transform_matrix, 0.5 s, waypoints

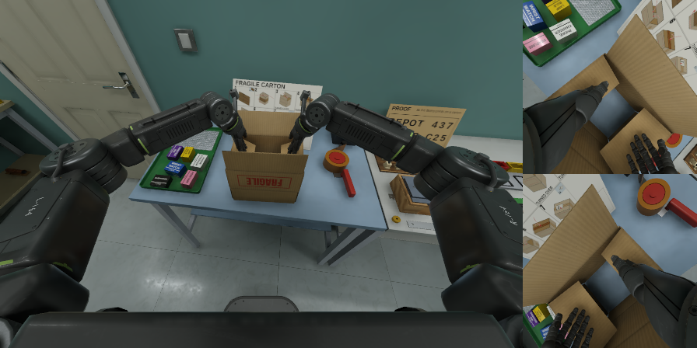R 603 -49 1102, 16 88 -45, 21 -47 -86, 24, tips 47 87 62, 23 121 81, 3 128 87, -15 122 81, -33 103 71. L 605 4 1102, 9 -89 -45, -25 -46 85, 26, tips 47 -87 62, 22 -121 81, 2 -130 85, -15 -122 82, -34 -103 72. Base. Head 0 52. Camera 131 0 1530, 61 0 -79, 0 -100 0
right matrix: 0.965 0.206 0.162 0.603 -0.046 -0.474 0.879 -0.049 0.257 -0.856 -0.448 1.102; gripper: 0.024; thumb: 0.047 0.087 0.062; index: 0.023 0.121 0.081; middle: 0.003 0.128 0.087; ring: -0.015 0.122 0.081; little: -0.033 0.103 0.071
left matrix: 0.965 -0.248 0.085 0.605 -0.038 -0.456 -0.889 0.004 0.259 0.855 -0.450 1.102; gripper: 0.026; thumb: 0.047 -0.087 0.062; index: 0.022 -0.121 0.081; middle: 0.002 -0.130 0.085; ring: -0.015 -0.122 0.082; little: -0.034 -0.103 0.072
base: 0.000 0.000 0.000
head: -0.001 0.909

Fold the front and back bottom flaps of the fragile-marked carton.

right matrix: 0.967 0.216 0.138 0.602 -0.041 -0.400 0.916 -0.043 0.253 -0.891 -0.378 1.155; gripper: 0.025; index: 0.022 0.120 0.081; middle: 0.003 0.131 0.084; ring: -0.015 0.122 0.082; little: -0.034 0.103 0.071
left matrix: 0.965 -0.256 0.064 0.603 -0.042 -0.388 -0.921 -0.002 0.260 0.886 -0.385 1.154; gripper: 0.025; index: 0.023 -0.120 0.081; middle: 0.003 -0.129 0.086; ring: -0.014 -0.121 0.082
head: 0.001 0.909
